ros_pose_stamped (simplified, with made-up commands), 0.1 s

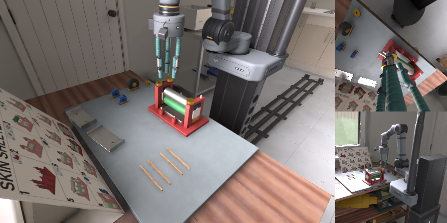R 487 -9 170, 1 1 -100, -99 17 -1, 41. Base. Camera 914 474 467, -54 -60 -60, -76 65 3
pose: {position: {x: 0.4867, y: -0.0094, z: 0.1704}, orientation: {x: -0.646, y: 0.763, z: -0.001, w: 0.005}}
gripper: {position: 0.0411}
base: {forward: 0.0000, left: 0.0000, turn_left: 0.000}

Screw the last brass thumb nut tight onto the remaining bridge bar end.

pose: {position: {x: 0.4746, y: -0.0599, z: 0.1664}, orientation: {x: -0.731, y: 0.682, z: 0.000, w: 0.001}}
base: {forward: 0.0001, left: 0.0000, turn_left: 0.000}
